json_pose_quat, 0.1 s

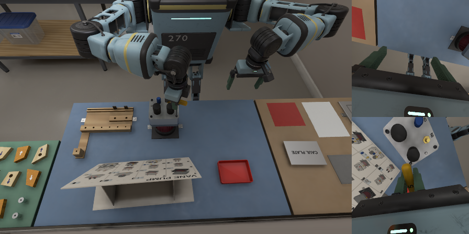R 480 -82 1080, 1 0 -100, -92 39 -1, 15. L 402 202 1089, 0 0 -100, 0 -100 0, 110. Base. Camera 880 -115 1643, -52 5 -85, 6 100 2
{"right": {"position": [0.480, -0.082, 1.080], "rotation": [0.004, -0.551, 0.834, -0.005], "gripper": 0.015}, "left": {"position": [0.402, 0.202, 1.089], "rotation": [0.002, 1.000, 0.000, -0.001], "gripper": 0.110}, "base": [0.000, 0.000, 0.000]}

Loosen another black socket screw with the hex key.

{"right": {"position": [0.481, -0.082, 1.076], "rotation": [0.001, -0.698, 0.716, -0.002], "gripper": 0.000}, "left": {"position": [0.403, 0.202, 1.088]}}
